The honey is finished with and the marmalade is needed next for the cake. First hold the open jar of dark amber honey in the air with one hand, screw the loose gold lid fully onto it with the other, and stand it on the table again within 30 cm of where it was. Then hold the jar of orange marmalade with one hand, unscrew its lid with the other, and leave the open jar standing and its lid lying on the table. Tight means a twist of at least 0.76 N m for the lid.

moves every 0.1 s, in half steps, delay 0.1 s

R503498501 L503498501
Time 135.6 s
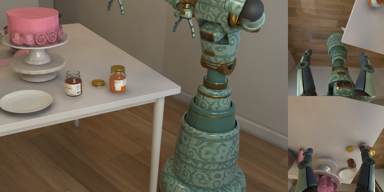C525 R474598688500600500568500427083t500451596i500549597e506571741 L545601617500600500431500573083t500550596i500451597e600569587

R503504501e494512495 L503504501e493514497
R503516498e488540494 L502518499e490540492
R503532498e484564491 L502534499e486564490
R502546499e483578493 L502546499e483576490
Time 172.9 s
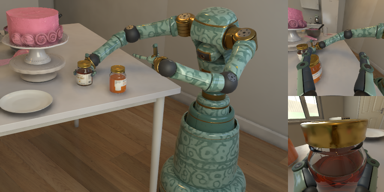C525 R443656633490500400400500510075t500457595i500543596e494631713 L509624616456500590590500544083t500550597i500450597e588640589

R505496504t500492501i500508500
R505496504t500500501i500499501
R505498507
R504498509
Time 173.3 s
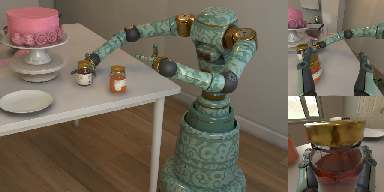C525 R443656634490500400400500510083t500450597i500551596e494631714 L509624617456500590590500544083t500550597i500450597e588640589

R506496515
R507494527
R507492539
R515486546500498500500 L503502501
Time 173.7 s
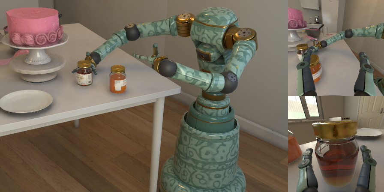C525 R444656639490500400400500510083t500451597i500550596e494630717 L509624617456500590590500544083t500550597i500450597e588640589

R527480549500496500500 L503508501
R549476546500488500500 L504518499
R574474536500480500500 L504524499
R591486505500468500500 L502528499
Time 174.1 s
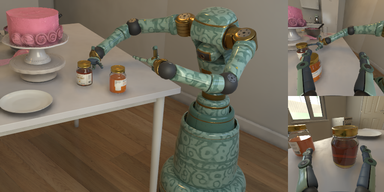C525 R454651650499501400400500501083t500451597i500550596e498625733 L509628616456500590590500544083t500550597i500450597e588642590

R596498473500458500500e494492492 L503530501
R582508446500452500500 L503528501
R561514433500452500500 L503526501
R537514445500462500500 L503518501
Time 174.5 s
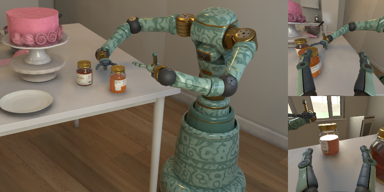C525 R470652642528500404404500472083t500451597i500550596e496625730 L509634616456500590590500544083t500550597i500450597e589645591

R520510466500474500500 L503512501
R510504486500486500500
hold
hold
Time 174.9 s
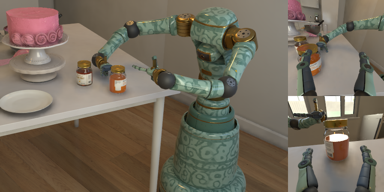C525 R474654636544500410410500456083t500451597i500550596e493627718 L509636616456500590590500544083t500550597i500450597e589646591

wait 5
R504498495
R507498485
R513498474
R518498466
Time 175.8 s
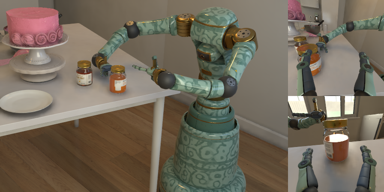C525 R475654634544500410410500456083t500451597i500550596e493627717 L508636616456500590590500544083t500550597i500450597e589646591

R520498462
R520498459
R522498461
R521498464
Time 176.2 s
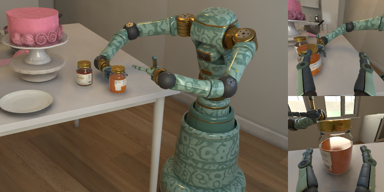C525 R478654626544500410410500456083t500451597i500550596e493628713 L508636616456500590590500544083t500550597i500450597e589646591

R515498473
R510498483
R507498493
hold
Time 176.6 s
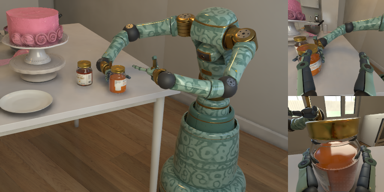C525 R481655620544500410410500456083t500451597i500550596e493629709 L509636616456500590590500544083t500550597i500450597e589646591

hold
Rt500504500i500494501
Rt500505500
Ri500495500
Rt500504500i500496500
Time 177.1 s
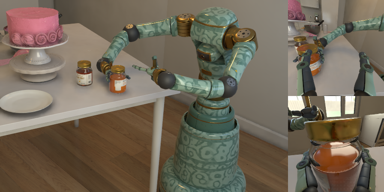C525 R482655620544500410410500456077t500456597i500543597e493629709 L509636616456500590590500544083t500550597i500450597e589646591

Rt500504500i500496500
Ri500496500
Rt500503500i500496500
Ri500496500
Rt500503500i500496500
Rt500499500i500496500
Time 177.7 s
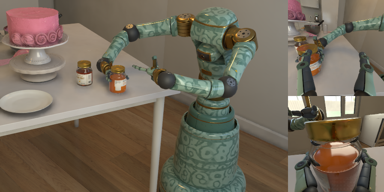C525 R482655620544500410410500456065t500460597i500537597e493629709 L509636616456500590590500544083t500550597i500450597e589646591

Ri500499500
Rt500516500i500476498
Rt500534495i500455486
Rt500544487i500445471
Rt500540488i500446470
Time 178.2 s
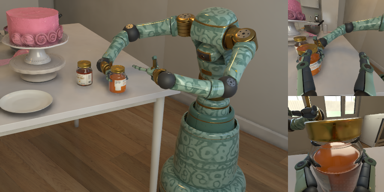C525 R482655620544500410410500456058t500466596i500535597e493629709 L509636616456500590590500544083t500550597i500450597e589646591

Rt500539487i500445468
Ri500445469
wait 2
R507488503500494500500t500536488
R516480506500488500500
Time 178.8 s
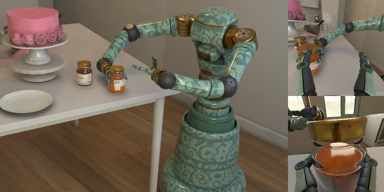C525 R482655620544500410410501456058t500468596i500537596e493629709 L509636616456500590590500544083t500550597i500450597e589646591

R536470514498480501500
R557466519498472501500
R575474516500468500500
R583484511500468500500
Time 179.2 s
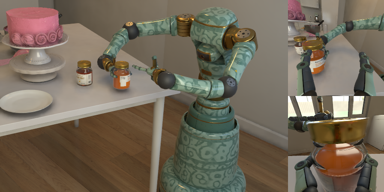C525 R489650623556500417417500444058t500469596i500537596e492626711 L508636616456500590590500544083t500550597i500450597e589646591

R575490506501472502500
R560490502501476502500
R536492499500486500500
R516494499500494500500
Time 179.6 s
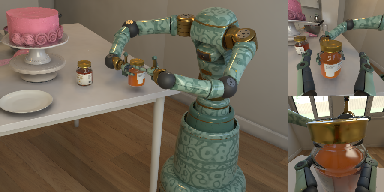C525 R505647625573500432432500427058t500469596i500537596e492624711 L509636616456500590590500544083t500550597i500450597e589646591

hold
hold
hold
L500500507
L497500514
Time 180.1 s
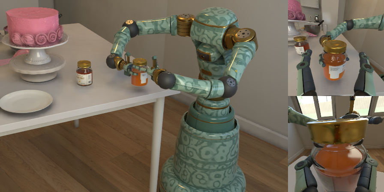C525 R506647625574500433433500426058t500469596i500537596e492624710 L508636616456500590590500544083t500550597i500450597e589646591

L492502523
L487504531
L485502535
L485500537
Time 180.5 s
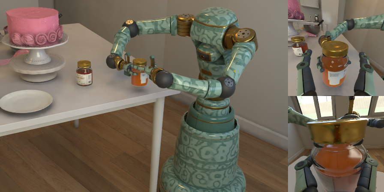C525 R506647625574500433433500426058t500469596i500537596e492624710 L506637622456500590590500544083t500550597i500450597e586647593

L485500537e482498513
L486498536e484496511
L491498526
L495498518
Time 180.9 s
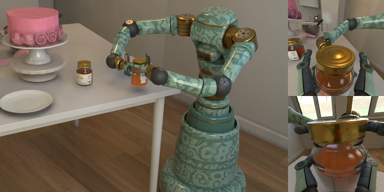C525 R506647625574500433433500426058t500469596i500537596e492624710 L502637629456500590590500544083t500550597i500450597e584647595

hold
hold
hold
Lt500495500i500505500
hold
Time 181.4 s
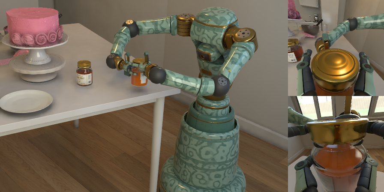C525 R506647625574500433433500426058t500469596i500537596e492624710 L501637631456500590590500544083t500548597i500452597e583647596

Li500505500
Lt500497500i500504500
Lt500497500i500505500
Lt500497500i500504500
Lt500497500i500504500
Lt500497500i500504500
Li500504500
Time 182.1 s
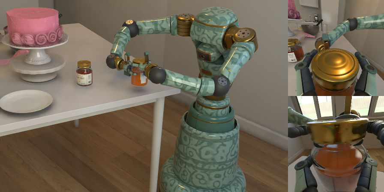C525 R506647625574500433433500426058t500469596i500537596e492624710 L501637631456500590590500544065t500539597i500463597e583647596

Lt500502500i500504500
Li500504500
Li500504500
Li500505500
Li500505500
Li500505500
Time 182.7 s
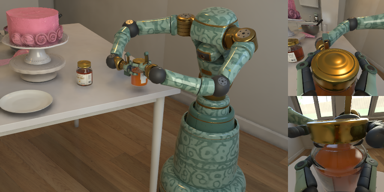C525 R506647625574500433433500426058t500469596i500537596e492624710 L501637631456500590590500544062t500542597i500469597e583647596

Li500505500
Li500505500
Lt500493500i500506499
Lt500487500i500512498
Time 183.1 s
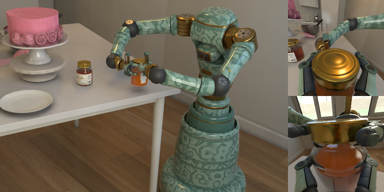C525 R506647625574500433433500426058t500469596i500537596e492624710 L501637631456500590590500544055t500540597i500474597e583647596

Lt500486499i500515497
Lt500488499i500517497
Lt500490499i500519495
Lt500490499i500521494
Lt500489499i500522493
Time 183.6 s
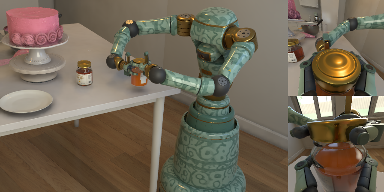C525 R506647625574500433433500426058t500469596i500537596e492624710 L501637631456500590590500544040t500528596i500478596e583647596

Lt500488499i500524493
Lt500487498i500525491
Lt500486498i500526490
L503498501501498502500t500485498i500528490
L503498501501494502500t500485498i500529489
L504498499500486500500t500483497i500530487
L502498499500478500500
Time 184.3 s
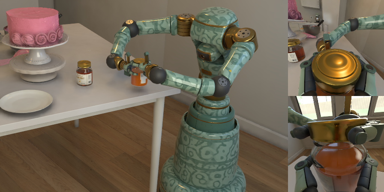C525 R506647625574500433433500426058t500469596i500537596e492624710 L501637631454499589589500546038t500528596i500479596e583648596

L501498497500474500500t500481496i500532485
L501500497500470500500
L501500497500466500500t500478495i500531484
L499498496500464500500t500476495i500532483
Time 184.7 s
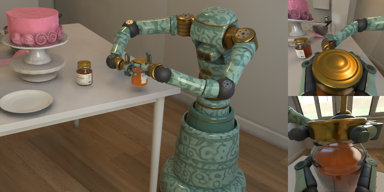C525 R506647625575500434434500425058t500468596i500536596e492624710 L500637630437500578578500563036t500528595i500482595e590650593

L499498496500464500500t500475494i500533481
L501498494500464500500
L501498494500466500500t500474493i500534479
L499498498500466500500t500473492i500535477
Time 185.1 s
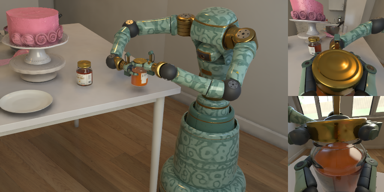C525 R506647625575500434434500425058t500468596i500536596e492624710 L499637629420500560560500580035t500528595i500482595e594647589

L501496504500468500500t500472491i500536476e493376454
Ri500444468 L504496499501472502500e479352466
L503500491500472500500t500471491i500538474
R502498499i500445470 L504500492500478500500t500470490i500538472
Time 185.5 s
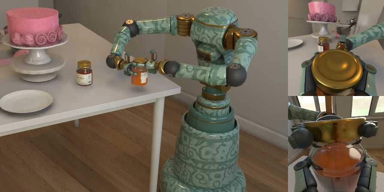C525 R506647625575500433433500425057t500467595i500535596e492624710 L498637629409499542542500591034t500527595i500482595e592621582

L504500495500486500500t500469489i500539471
Lt500468488i500539469
hold
Lt500467487i500540467
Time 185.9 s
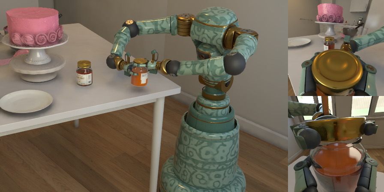C525 R506647624575500433433500425057t500467595i500536596e492624710 L498637628406499534534499594034t500527595i500482595e591618583

Lt500466486i500540466
Lt500478494i500530483
L507498500t500496500i500506499
L509498499t500502500i500499500
Lt500503500i500498500
L506498498t500506500i500491500
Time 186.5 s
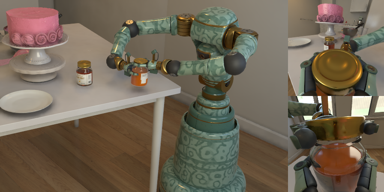C525 R506647624574500433433500426057t500467595i500536596e492624710 L498637628406499534534499594041t500531595i500479596e591618582

L507498500t500516500i500476500
Lt500517500i500473499
Lt500513500i500485500
L503498501499500498500t500501501i500497500
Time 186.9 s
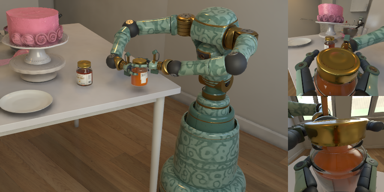C525 R506647625574500433433500426057t500468595i500536596e492624710 L499637627406499534534500594082t500548595i500455596e592618582

L503498501497502495500t500495501
L506496501494506487500
L506494501488512472500
L507492500480518458500
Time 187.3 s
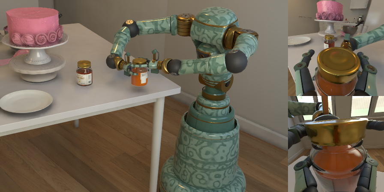C525 R506647625574500433433500426057t500468595i500536596e492624710 L500637627407508537537500593078t500545596i500455596e592610582

L506492498472524449500
L508492497469526444500
L508492497465526442500
L506492498461526444500
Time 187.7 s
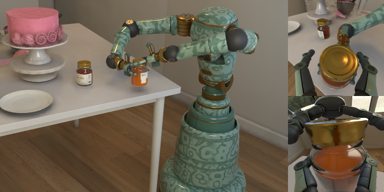C525 R506647625574500433433500426057t500468595i500536596e492624710 L501637627427550546553500585078t500544596i500456597e588590590

L507492500458526446500
L508494502455528449500
L508494502453528453500
L507494500451526454500
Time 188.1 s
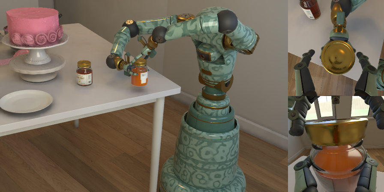C525 R506647625574500433433500426057t500468595i500536596e492624710 L502636626464587534570501572078t500544596i500456597e577581603

L509496499452524458500
L508496502456522465500
L508498502469516476500
L507498500481510486500
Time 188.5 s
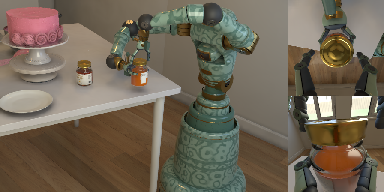C525 R506647625574500433433500426057t500468595i500536596e492624710 L503636626495600506581500558078t500544596i500456597e567580616

L504498499491504494500
hold
hold
hold
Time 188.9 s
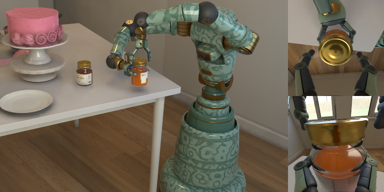C525 R506647625574500433433500426057t500468595i500536596e492624710 L504636626500600500583500556078t500544596i500456597e566580617

hold
Lt500491500i500510500
Lt500488500i500513500
Lt500489500i500512500
Lt500493500i500505500
Li500506500
